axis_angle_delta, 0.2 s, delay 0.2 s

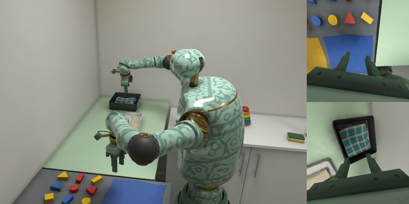R 562 -551 171, 3 -45 -89, 3 -89 45, 50. L 399 266 138, 0 0 -100, -24 -97 0, 46. Base. Camera 128 1188 857, 13 -91 -40, -99 -15 3

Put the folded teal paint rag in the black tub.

right position: -1.8 -0.3 -0.3; rotation: 0.25 -0.97 -0.05 7.0; gripper: 5.6
left position: 0.0 0.0 0.1; rotation: -0.19 -0.98 0.02 0.4; gripper: 5.2
base: 0.0 0.0 0.0
